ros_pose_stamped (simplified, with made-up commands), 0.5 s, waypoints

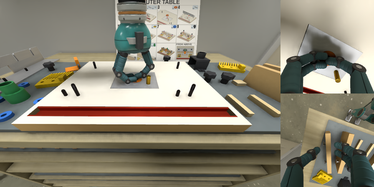R 363 -437 106, -1 1 -100, -36 93 1, 36, tips 0 -27 146, 12 26 147, -12 26 147. L 443 15 29, 0 -1 -100, 41 -91 1, 0, tips 0 5 124, 12 -7 125, -12 -7 125. Base. Head 0 38. Camera 187 1 179, 79 0 -62, 0 -100 0
right_pose: {position: {x: 0.3629, y: -0.4371, z: 0.1058}, orientation: {x: 0.181, y: -0.984, z: -0.004, w: 0.003}}
right_gripper: {position: 0.0358}
right_thumb: {thumb_x: 0.0000, thumb_y: -0.0272, thumb_z: 0.1457}
right_index: {index_x: 0.0115, index_y: 0.0255, index_z: 0.1467}
right_middle: {middle_x: -0.0115, middle_y: 0.0259, middle_z: 0.1467}
left_pose: {position: {x: 0.4432, y: 0.0155, z: 0.0292}, orientation: {x: 0.978, y: 0.207, z: 0.001, w: 0.004}}
left_gripper: {position: 0.0000}
left_thumb: {thumb_x: 0.0000, thumb_y: 0.0055, thumb_z: 0.1243}
left_index: {index_x: 0.0115, index_y: -0.0075, index_z: 0.1248}
left_middle: {middle_x: -0.0115, middle_y: -0.0074, middle_z: 0.1247}
base: {forward: 0.0000, left: 0.0000, turn_left: 0.000}
head: {pan: -0.001, tilt: 0.664}

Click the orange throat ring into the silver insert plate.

right_pose: {position: {x: 0.3645, y: -0.4378, z: 0.1055}, orientation: {x: 0.185, y: -0.983, z: -0.003, w: 0.003}}
right_gripper: {position: 0.0353}
right_thumb: {thumb_x: 0.0000, thumb_y: -0.0271, thumb_z: 0.1458}
right_index: {index_x: 0.0115, index_y: 0.0250, index_z: 0.1463}
right_middle: {middle_x: -0.0115, middle_y: 0.0247, middle_z: 0.1465}
left_pose: {position: {x: 0.4434, y: 0.0139, z: 0.0635}, orientation: {x: 0.978, y: 0.208, z: 0.002, w: 0.009}}
left_gripper: {position: 0.0075}
left_thumb: {thumb_x: 0.0000, thumb_y: 0.0126, thumb_z: 0.1293}
left_index: {index_x: 0.0115, index_y: -0.0119, index_z: 0.1308}
left_middle: {middle_x: -0.0115, middle_y: -0.0115, middle_z: 0.1304}
base: {forward: 0.0002, left: -0.0002, turn_left: 0.000}
head: {pan: -0.004, tilt: 0.656}
